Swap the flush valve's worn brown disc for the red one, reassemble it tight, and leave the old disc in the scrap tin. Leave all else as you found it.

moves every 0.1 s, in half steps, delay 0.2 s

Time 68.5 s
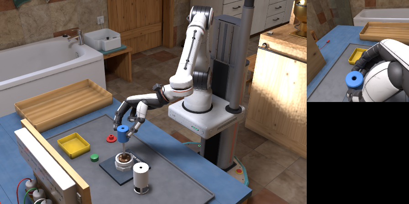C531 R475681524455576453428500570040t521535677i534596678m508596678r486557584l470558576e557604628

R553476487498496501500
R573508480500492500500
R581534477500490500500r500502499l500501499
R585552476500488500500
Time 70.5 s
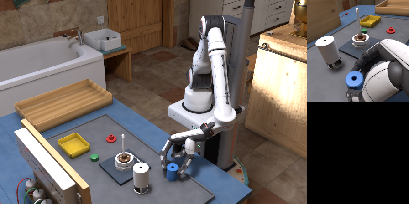C531 R523725508468575442412500548040t522534677i534596678m509596678r486561580l469560572e567611609

R501500502500502500500t500508499i499496499m500496499
Rt499500500i500500501m500500501
R501500502500502500500t500499500i500501500m500501500
Rt500499500i500501500m500502500
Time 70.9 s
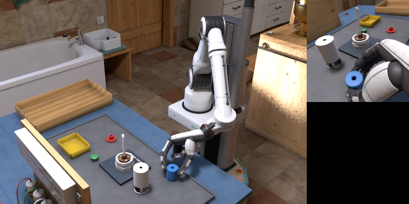C531 R523725509468575442413500549041t522534677i534597678m509596678r486561580l469560572e567611609

Rt500498499i500502499m500502499
R499496504t500498500i500503500m500503500
R505480515t500492500i500509500m500509500r500498505l501497503
R512460530t500488500i500513500m500514500l500498504
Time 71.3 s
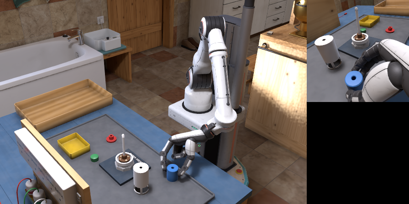C531 R523725509468575442413500549045t522532676i534598678m509598678r486561580l469560572e567611609

R511438540503500497500t500491500r500496506l501497508
R503420547509498495500r500498507l500499505
R478410541515496493500m500501500r500499506
R451408531518496490500r500501505l501500502
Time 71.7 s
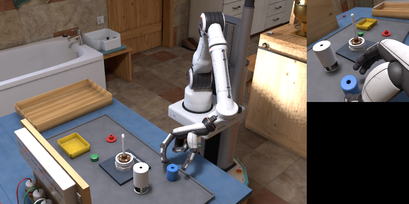C531 R525713517470577444412500548070t522520677i534612678m509612678r486557587l469556580e566605622

R430410519523494488500r500500503l501500502
R418418512527494487500r500500503l501500502
R410428507528494489500l500500503
R406434504528492489500
